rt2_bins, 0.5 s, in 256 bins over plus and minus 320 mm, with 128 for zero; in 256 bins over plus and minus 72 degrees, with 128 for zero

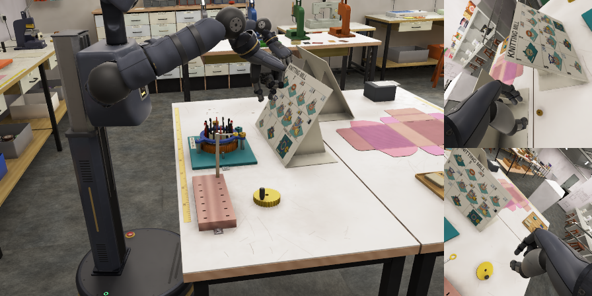R 545 -374 319, 0 0 -100, 91 42 0, 4, tips 15 33 125, 16 61 125, 6 43 74, -10 40 66, -21 39 59. L 661 365 197, 11 10 -99, -66 75 0, 36, tips 15 -21 125, 24 -72 125, 6 -72 125, -10 -40 66, -21 -39 60. Base. Camera 480 -1386 629, -5 91 -41, 100 4 -3

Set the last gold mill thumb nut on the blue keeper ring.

0 128 128 128 128 128 128 244 128 128 128 128 128 128 128 128 128 128 128 128 128 128 128 144 129 83 129 127 141 160 128 128 128 128 128 128 128 128 128 128 128 128 128 128 128 128 128 128
